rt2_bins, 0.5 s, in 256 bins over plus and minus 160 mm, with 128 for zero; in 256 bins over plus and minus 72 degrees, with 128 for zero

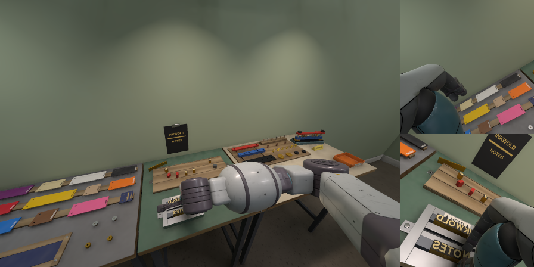R 557 -106 44, -1 2 -100, 98 -19 -2, 3, tips 21 42 154, 24 75 155, 9 54 86. L 560 378 478, 0 0 -100, -100 0 0, 119, tips 22 14 152, 30 -130 154, 6 -130 154. Camera 211 -32 597, 82 -31 -48, -35 -94 0

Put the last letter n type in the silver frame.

0 126 129 126 128 122 128 255 128 128 128 128 128 128 128 128 128 128 128 128 128 128 128 0 128 128 128 128 128 128 128 128 128
